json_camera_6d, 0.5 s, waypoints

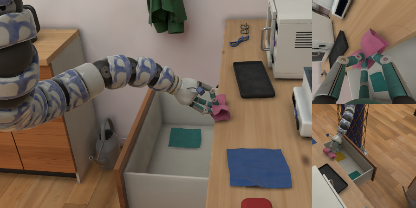R 188 3 1211, 83 38 40, -52 78 34, 3, tips 0 -6 145, 10 6 147, -9 6 147. Camera 1557, -8 -86 -50
{"arm": {"position": [0.188, 0.003, 1.211], "rotation": [0.186, 0.495, -0.849, -0.524, 0.780, 0.341], "gripper": 0.003, "thumb": [0.000, -0.006, 0.145], "index": [0.010, 0.006, 0.147], "middle": [-0.009, 0.006, 0.147]}}

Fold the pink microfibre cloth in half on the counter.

{"arm": {"position": [0.196, -0.006, 1.205], "rotation": [-0.012, 0.600, -0.800, -0.403, 0.729, 0.554], "gripper": 0.000, "thumb": [0.000, -0.002, 0.144], "index": [0.008, 0.005, 0.146], "middle": [-0.009, 0.005, 0.146]}}
